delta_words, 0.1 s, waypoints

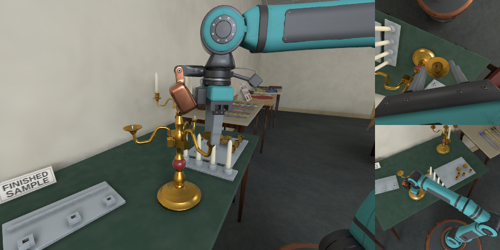R 62 140 402, -3 100 4, 11 5 -99, 55. Base. Camera 411, 0 28 96, 100 -1 0

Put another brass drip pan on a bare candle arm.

R down 3 tipnear 1 close 10 B500500500
